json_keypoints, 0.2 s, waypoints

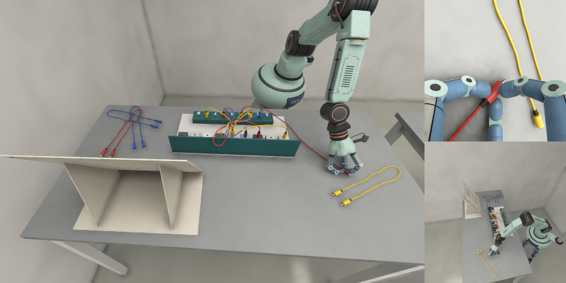R 536 -263 8, 60 2 -80, 44 -85 30, 13, tips 0 -15 132, 12 7 132, -13 8 132. Base. Camera 644 -931 688, -58 34 -74, 52 85 -2
{"arm": {"points": [464.8, -265.3, 104.0, 528.9, -248.8, 2.5, 543.5, -277.0, 12.6], "thumb": [0.0, -14.9, 131.9], "index": [12.1, 6.9, 132.2], "middle": [-12.8, 8.0, 132.4]}, "base": [0.0, 0.0, 0.000]}

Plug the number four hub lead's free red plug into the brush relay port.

{"arm": {"points": [465.5, -265.5, 100.8, 532.6, -254.9, 1.4, 541.4, -271.8, 7.6], "thumb": [0.0, -11.9, 130.2], "index": [8.2, 4.9, 129.7], "middle": [-9.4, 5.4, 129.8]}}
